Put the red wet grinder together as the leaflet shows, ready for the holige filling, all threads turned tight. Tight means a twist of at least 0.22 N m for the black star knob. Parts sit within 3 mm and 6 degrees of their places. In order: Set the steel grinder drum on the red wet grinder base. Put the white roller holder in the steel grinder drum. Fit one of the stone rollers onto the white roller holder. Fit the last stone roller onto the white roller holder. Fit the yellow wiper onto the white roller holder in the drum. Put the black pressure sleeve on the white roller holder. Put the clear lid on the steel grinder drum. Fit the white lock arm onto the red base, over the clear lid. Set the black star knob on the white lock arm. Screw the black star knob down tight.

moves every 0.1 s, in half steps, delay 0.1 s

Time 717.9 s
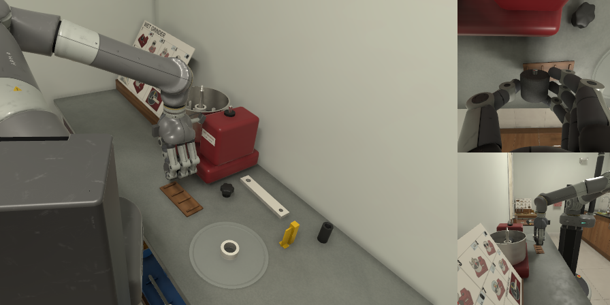C535 R474643441501600499552499415051t500464675i530536678m500538678r470526676e386547405

R502410562503546501500
R500414570503546501500
R500420577504546502500
R500426582505546501500
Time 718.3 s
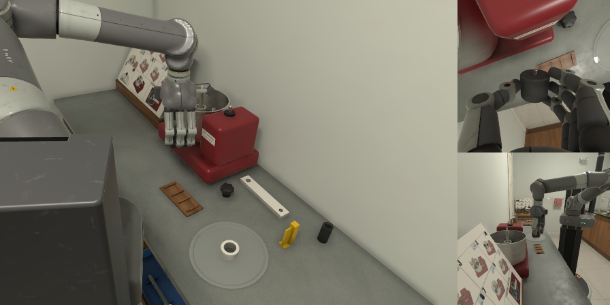C535 R474624455500600501518501402051t500464675i530536678m500538678r470526676e389546406

R501432588504548500500
R501440591504546500500
R501446595504546500500
R502450597504546500500e545532543
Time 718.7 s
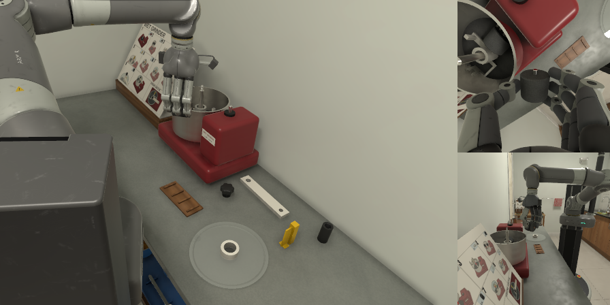C535 R474609475501600503482504402051t500464675i530536678m500538678r470526676e397550414

R502456601504546500500
R505466605506546499500
R509478604506544499500
R511492600506544499500i500480495m500478495r500497500
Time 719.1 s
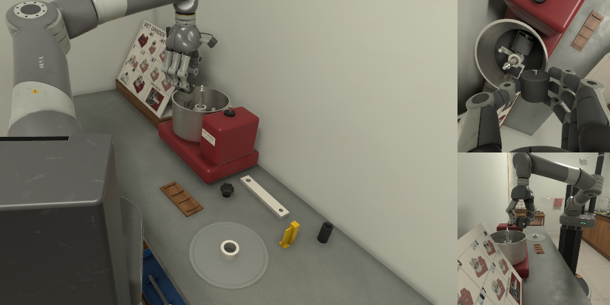C535 R475601495504600504452506413051t500464675i530536678m500538678r470526676e407556422

R516514586506540499500
R520534568506534499500
R518540541506526499500
R513538518504518500500
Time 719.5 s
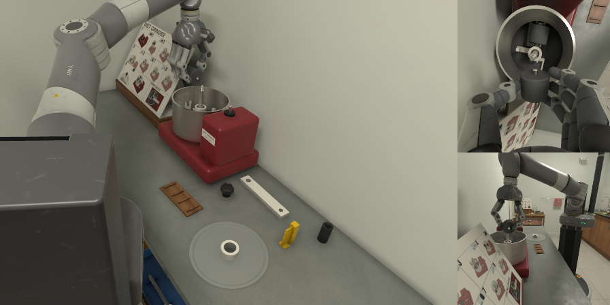C535 R478604514507600504427508432051t500464675i530536678m500538678r470526677e424565431

R506522506504508500500
hold
hold
hold
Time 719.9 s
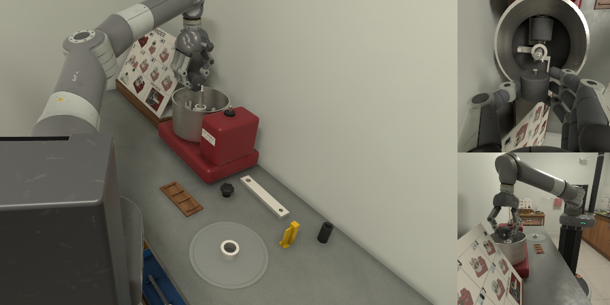C535 R480610517508600506422510438051t500464675i530536678m500539678r470526677e425569432

R502496499
hold
hold
R502496499
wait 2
